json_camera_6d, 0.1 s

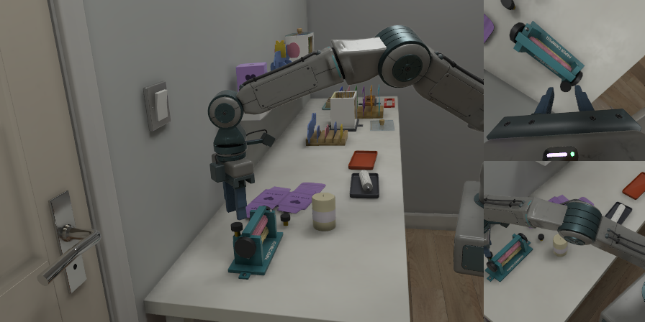R -13 107 1037, 8 95 30, 46 23 -86, 41. Base. Camera 543, -8 -95 -30
{"arm": {"position": [-0.013, 0.107, 1.037], "rotation": [0.886, -0.206, 0.415, 0.456, 0.233, -0.859], "gripper": 0.041}, "base": [0.000, 0.000, 0.000]}

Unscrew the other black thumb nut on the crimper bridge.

{"arm": {"position": [-0.015, 0.107, 1.033], "rotation": [0.905, -0.194, 0.379, 0.418, 0.241, -0.876], "gripper": 0.041}, "base": [0.000, 0.000, 0.000]}
